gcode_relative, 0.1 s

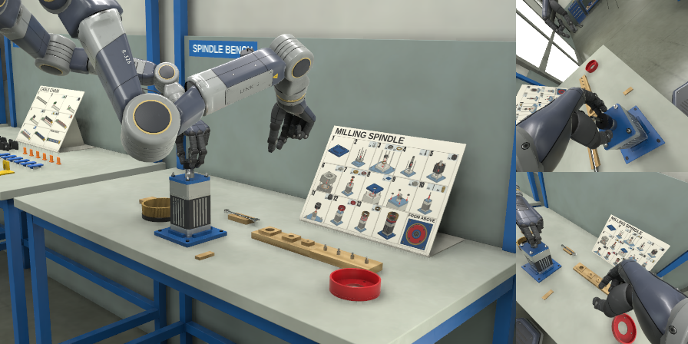R 466 -349 1151, -9 34 -94, 97 26 0, 9, tips 15 30 124, 15 65 126, 6 43 74, -10 40 66, -21 39 60. L 507 1 1055, 0 1 -100, 3 100 1, 36, tips 14 -21 125, 23 -72 125, 7 -73 126, -10 -40 59, -21 -39 53. Base. Camera -478 -1222 1382, 70 68 -22, 70 -71 1

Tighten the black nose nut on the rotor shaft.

T1 G91 G1 X0.2 Y0.3 Z0.0 A0.0 B0.0 C0.0 S9.4
T2 G91 G1 X0.0 Y0.0 Z0.0 A0.1 B0.0 C8.4 S36.4
T2 M100 (ring) 0.1 0.0 1.9
